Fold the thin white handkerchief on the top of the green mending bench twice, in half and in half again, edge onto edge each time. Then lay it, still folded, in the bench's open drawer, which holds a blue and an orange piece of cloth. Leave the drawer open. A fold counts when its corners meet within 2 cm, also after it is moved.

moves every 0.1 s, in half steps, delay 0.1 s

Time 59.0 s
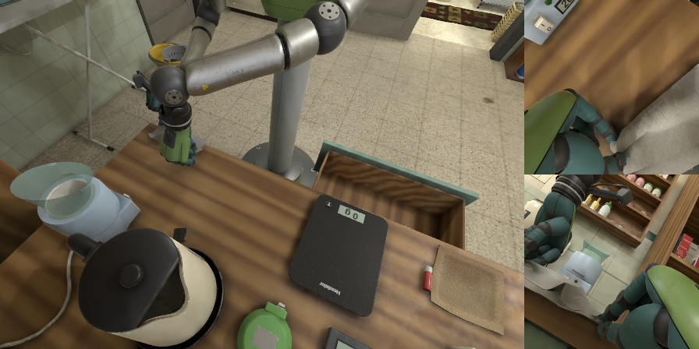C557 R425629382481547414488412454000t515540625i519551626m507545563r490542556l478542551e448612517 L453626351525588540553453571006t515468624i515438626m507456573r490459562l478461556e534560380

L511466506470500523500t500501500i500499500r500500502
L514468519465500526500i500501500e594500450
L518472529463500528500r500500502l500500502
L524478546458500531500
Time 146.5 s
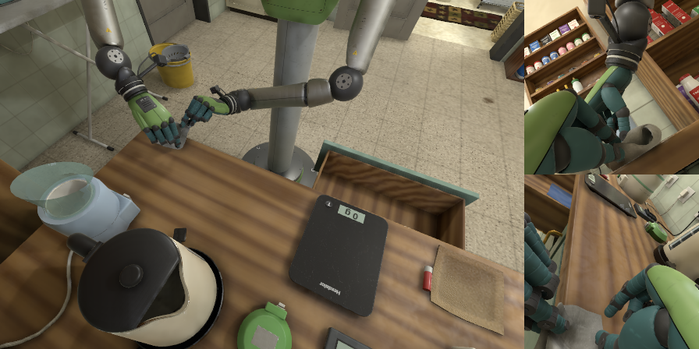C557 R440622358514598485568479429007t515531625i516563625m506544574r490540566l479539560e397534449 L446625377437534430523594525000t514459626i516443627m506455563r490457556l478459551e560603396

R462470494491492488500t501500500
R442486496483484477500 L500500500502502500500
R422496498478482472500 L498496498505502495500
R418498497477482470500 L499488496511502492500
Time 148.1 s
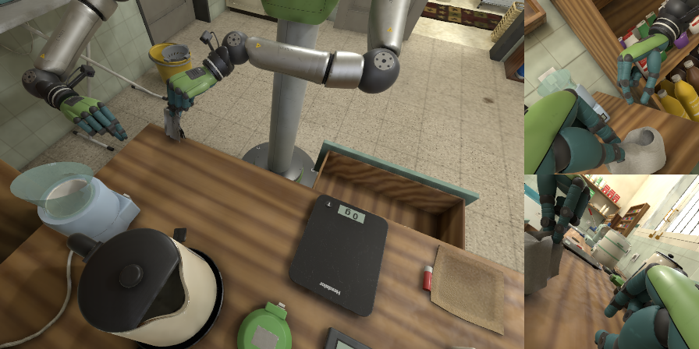C557 R409615356555577467566436460007t515531625i516563625m506544574r490540566l479539560e404561442 L445607370463591482573540555000t515459626i516443627m506455563r490457556l478459551e564571370

L498474488527514474500
L498478488522512479500
L498484492517510484500
L499488494512506487500
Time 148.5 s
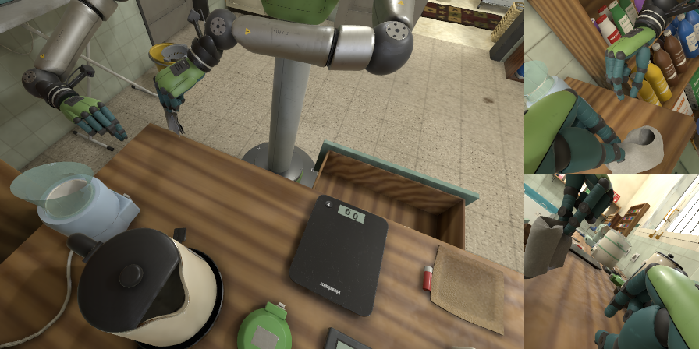C557 R409615356554577467566436460007t515531625i516563625m506544574r490540566l479539560e404561442 L445602368480598502584516553000t515459626i516443627m506455563r490457556l478458551e561559366

L500494498507504492500
hold
L500500500
hold
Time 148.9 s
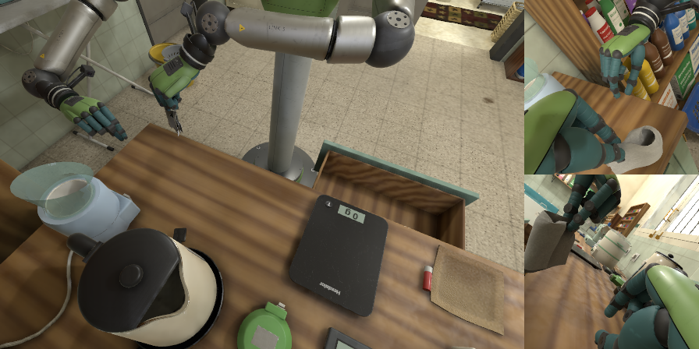C557 R409615356554577467566436460007t515531625i516563625m506544574r490540566l479539560e404561442 L445601368484599507586510551000t515459626i516443627m506455563r490457556l478458551e560557366

hold
hold
hold
hold
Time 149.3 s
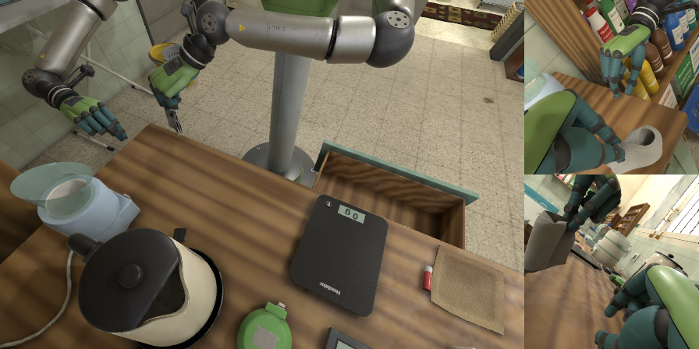C557 R409615356555577467566436460007t515531625i516563625m506544574r490540566l479539560e404561442 L445601368484599507586510551000t515459626i516443627m506455563r490457556l478458551e560557366

L517500494500494502500
L539500490501488504500
L562500483503480505500e561510489
L577500480504474507500e578512490
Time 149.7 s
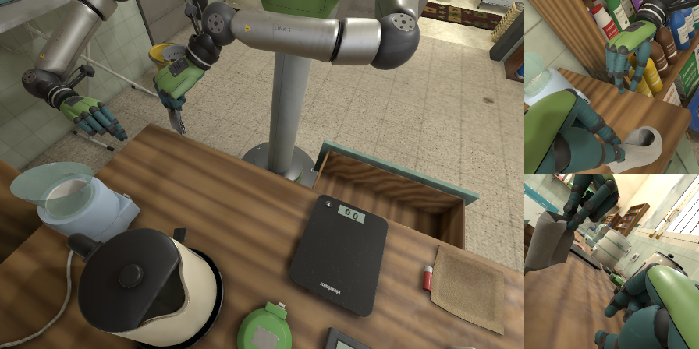C557 R409615356555577467566436460007t515531625i516563625m506544574r490540566l479539560e404561442 L451601366482598506582512556000t515459626i516443627m506455563r490457556l478458551e568559365

L597502473504468509500e597520496
L616502467504462511500e613524503
L624502466504460511500e619524512
L624502466504462511500e616518518
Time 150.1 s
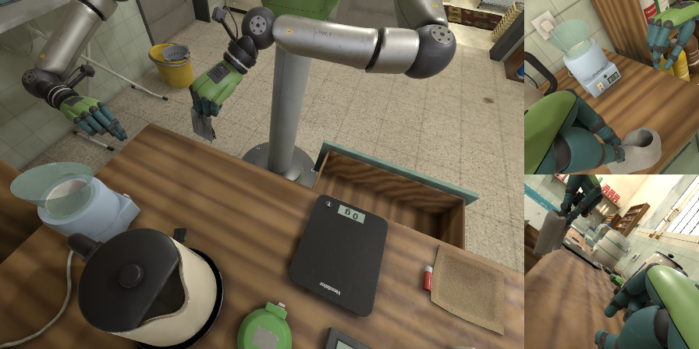C557 R409615356555577467566436460007t515531625i516563625m506544574r490540566l479539560e404561442 L473601360473596503564516576000t514459626i516443627m506455563r490457556l478459551e591564365

L621502464504462511500e612512526
L617504463506460509500e602506530
L620506458505458505500e595502533
L618506459505456503500e585496535
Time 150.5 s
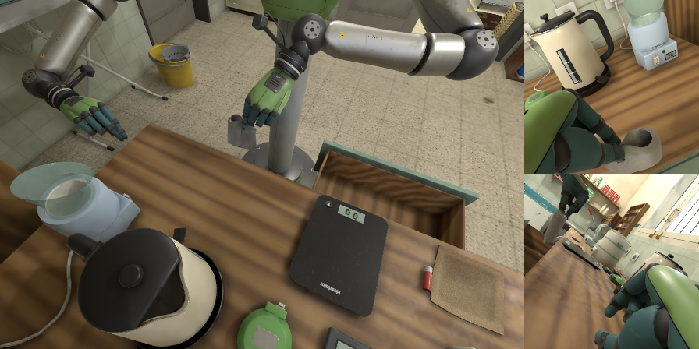C557 R409615356555577467566436460007t515531625i516563625m506544574r490540566l479539560e404561442 L499601351465594497536517592000t514459626i516444627m506455563r490457556l478458551e614565372

L614506458507456503500e577492535
L613508456507458503500e573488538
L617508455505456503500e572482540
L614508458505458503500e566480539
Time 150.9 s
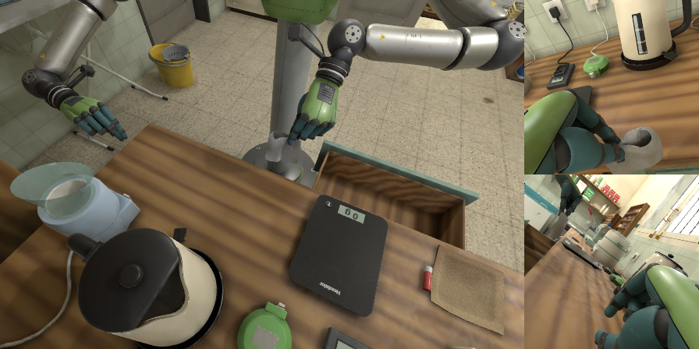C557 R409615356555577467566436460007t515531625i516563625m506544574r490540566l479539560e404561442 L525603341464593489504513599000t514459626i516444627m506455563r490457556l478459551e631563380

L616510457505458503500e562478540
L618514459505458503500e556476541
L618516461507456505500
L617518465507456505500
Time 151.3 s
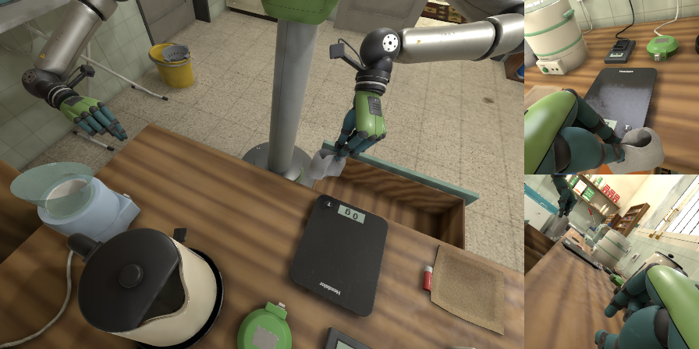C557 R409615356555577467566436460007t515531625i516563625m506544574r490540566l479539560e404561442 L551605332467592481472509596000t514459626i516444627m506455563r490457556l478459551e644558390

L618520467507456505500
L618524469507456505500
L616526469505458505500
L615526472505458505500
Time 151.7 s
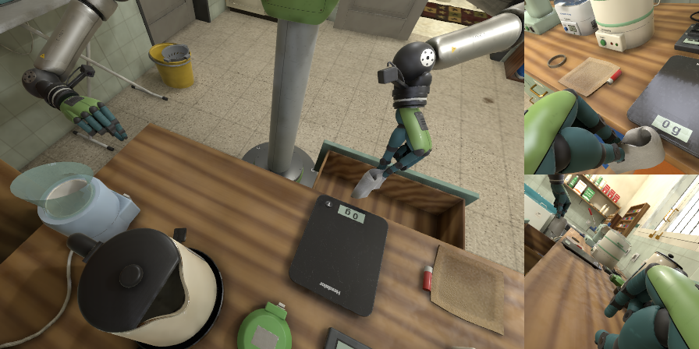C557 R409615356555577467566436460007t515531625i516563625m506544574r490540566l479539560e404561442 L577610325470592475442503581000t514459626i516444627m506455563r490457556l478459551e653553398

L615528474507456505500
L615530474508456507500e516480517
L613540472508454507500e508486509
L606552471508454507500
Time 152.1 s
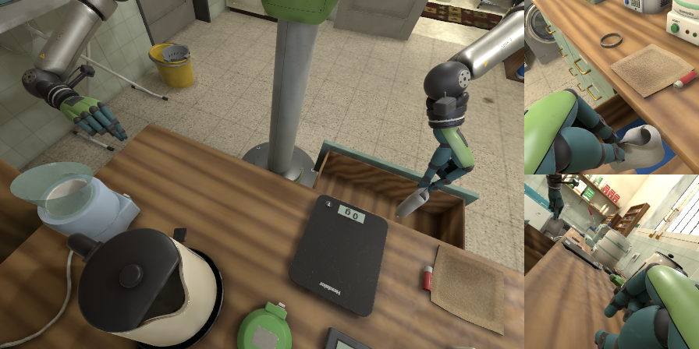C557 R409615356555577467566436460007t515531625i516563625m506544574r490540566l479539560e404561442 L603617318475592471418496558000t514459626i516444627m506455563r490457556l478459551e656549403

L588576473506466507500
L573590476504480507500
L552590483503488505500
L536580486503490504500
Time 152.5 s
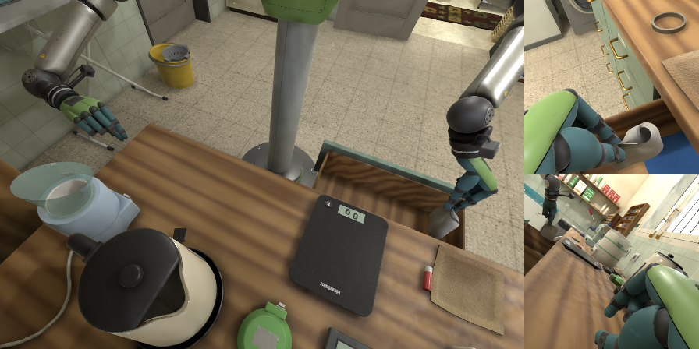C557 R409615356554577467566436460007t515531625i516563625m506544574r490540566l479539560e404561442 L621634313476592469408489538000t514459626i516444627m506455563r490457556l478459551e655554402

L520560490501492504500
L515544493500494502500
L507522496500496500500
L502506500
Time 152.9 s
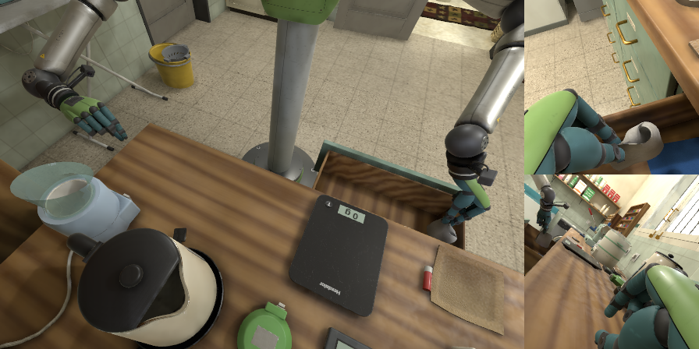C557 R409615356554577467566436460007t515531625i516563625m506544574r490540566l479539560e404561442 L626646311476592469406486533000t514459626i516444627m506455563r490457556l478459551e652559400

L500498500500500500500
hold
hold
L500500500
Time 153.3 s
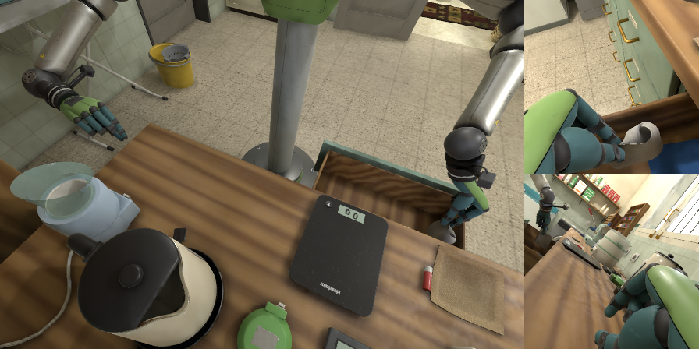C557 R409615356555577467566436460007t515531625i516563625m506544574r490540566l479539560e404561442 L626646311476592469406486532000t514459626i516444627m506455563r490457556l478459551e652559400

hold
hold
L495514503499500496500
L489530504496500491500
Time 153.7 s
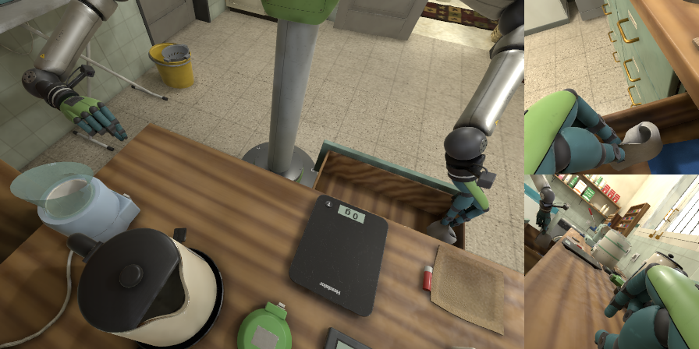C557 R409615356555577467566436460007t515531625i516563625m506544574r490540566l479539560e404561442 L626646311476592469406487532000t514459626i516444627m506455563r490457556l478459551e652559400

L481546508495500485500
L474556514494500479500
L465554518489500470500e459550478
L457548519488498464500e448556474
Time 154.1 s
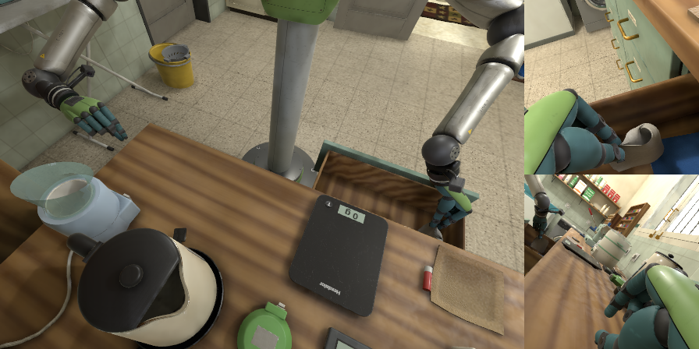C557 R409615356554577467566436460007t515531625i516563625m506544574r490540566l479539560e404561442 L622657313489593465406501533000t514459626i516444627m506455563r490457556l478459551e645569396

L451540521492496461500e437562474
L446538526496494462500e430562476
L451530521500492469500
L459524517503490477500
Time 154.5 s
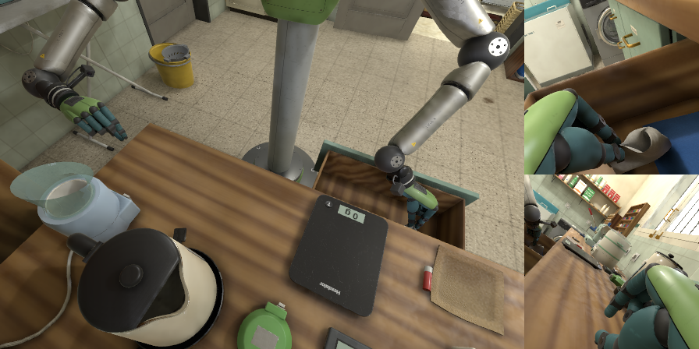C557 R409615356554577467566436460007t515531625i516563625m506544574r490540566l479539560e404561442 L612665318515590460409529530000t514459626i516444627m506455563r490457556l478459551e631581391

L470516512507488484500
L477510509506490491500
L487506505505494495500
hold
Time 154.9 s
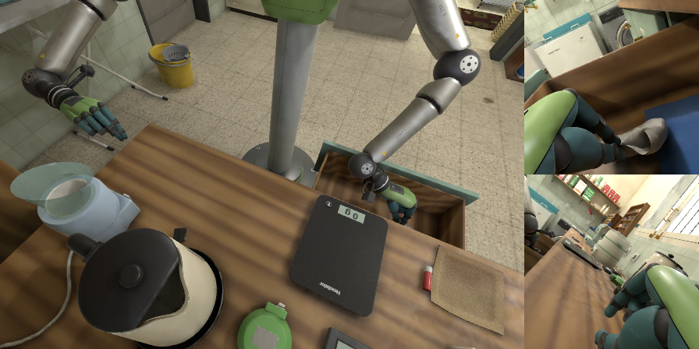C557 R409615356554577467566436460007t515531625i516563625m506544574r490540566l479539560e404561442 L606668321528589464411538524000t514459626i516443627m506455563r490457556l478459551e623586389

hold
Li503517494
Lt502489496i502511496m500500502r500501502l500501501
Lt500505500i500500499m500501504r500501503l501501503
Lt500512499i499494498m500501509r500502508l501502507
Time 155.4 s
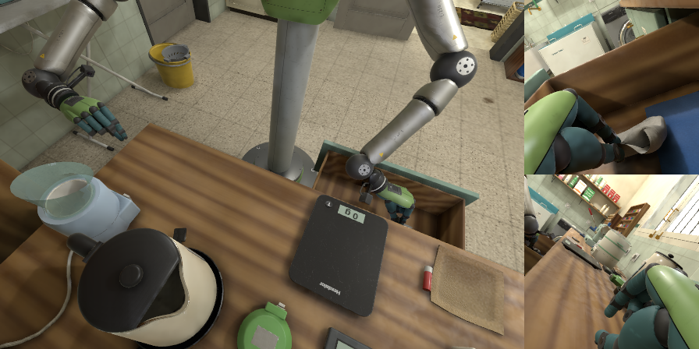C557 R409615356555577467566436460007t515531625i516563625m506544574r490540566l479539560e404561442 L606668321528589465411538524000t514459626i516443627m506455564r490458557l478459551e623586389

Lt501512498i499492498m500501506r500501505l501501505
Lt501510498i499491499m500500503
Lt501504499i500496500m500500502r500500502l500500502
Lt500501500i500499501m500500502
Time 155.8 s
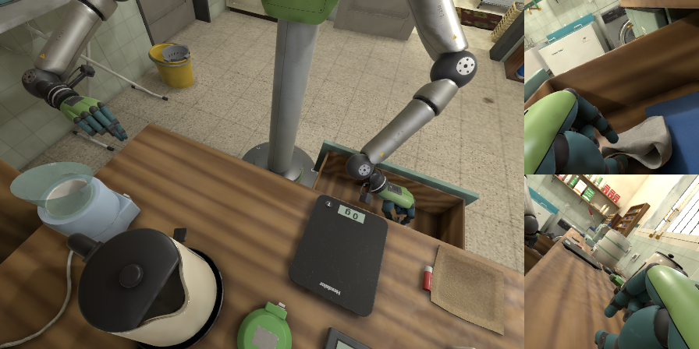C557 R409615356555577467566436460007t515531625i516563625m506544574r490540566l479539560e404561442 L606668321528589465411538524010t515471624i515436625m507456570r490459563l479460557e623586389

L498500500r500500502l500500502
L489498504m500500502r500500502
L478496511
L473488516502502502500m500500502
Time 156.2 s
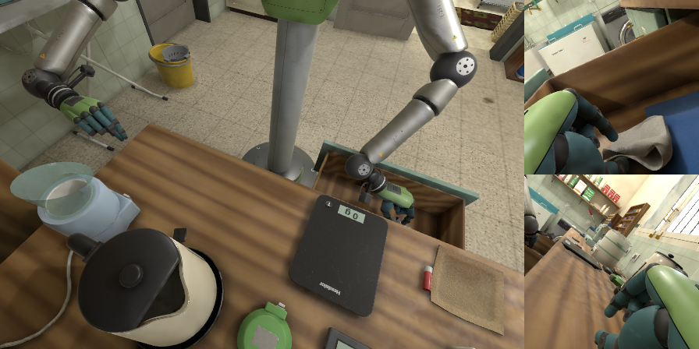C557 R409615356555577467566436460007t515531625i516563625m506544574r490540566l479539560e404561442 L604668322528589465411538524010t515471624i515435626m507456573r490459565l478461559e622587389

L473478516505504505500
L484458513513510514500e538464498
L498442509521516520500
L512436508527518521500
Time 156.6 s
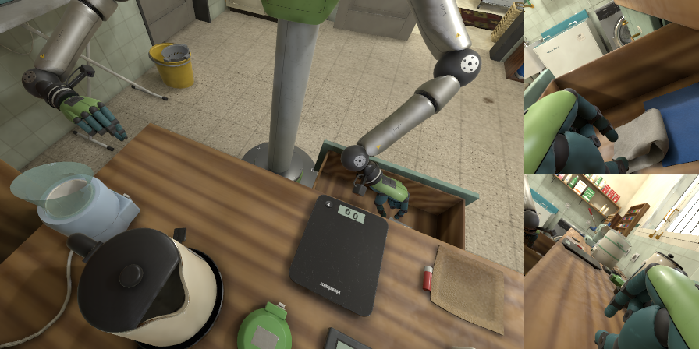C557 R409615356555577467566436460007t515531625i516563625m506544574r490540566l479539560e404561442 L600663325523592469410532529010t515471624i515436626m507456574r490459566l478461559e626583389

L520440508528520519500
L532448506528522517500
L538458506527522513500
L531468504524518509500
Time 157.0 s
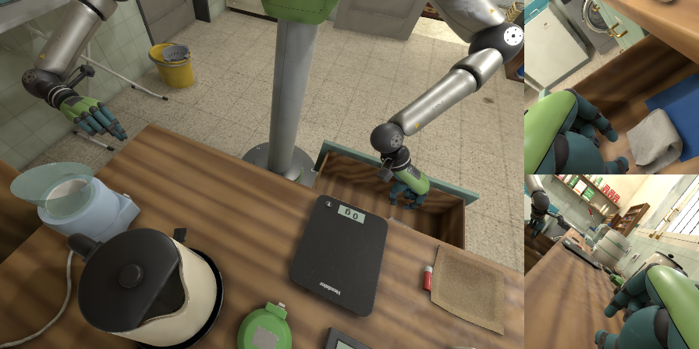C557 R409615356555577467566436460007t515531625i516563625m506544574r490540566l479539560e404561442 L605649327505599489413509549010t515471624i515436626m507456574r490459566l478461559e644567393

L523478503518512506500
L513490501509506504500
hold
hold
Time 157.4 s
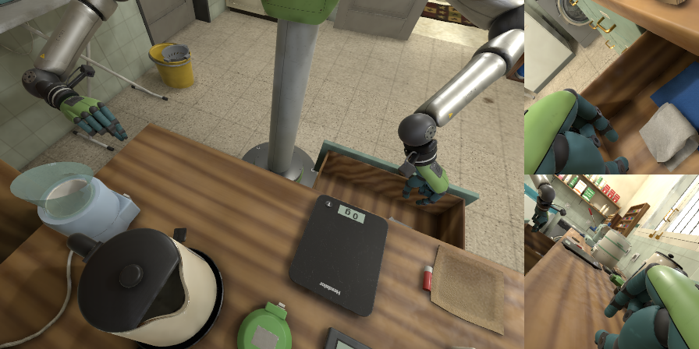C557 R409615356555577467566436460007t515531625i516563625m506544574r490540566l479539560e404561442 L608645328500600500417500556010t515471624i515436626m507456574r490459566l478461559e647563395

L498506498495496497500t500503500i500498500
L495514497490494492500t500505500i500495500
L491526496485490489500
L487532495481486488500
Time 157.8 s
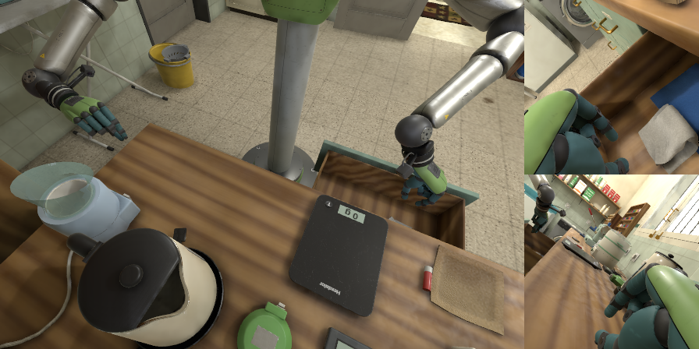C557 R409615356554577467566436460007t515531625i516563625m506544574r490540566l479539560e404561442 L608647327504600495416506553014t515474624i515433626m507456575r490459566l478461559e644566394

L487534495479484486500e461536482
L487534495479484486500
L488540492483488487500
L488548492488492490500
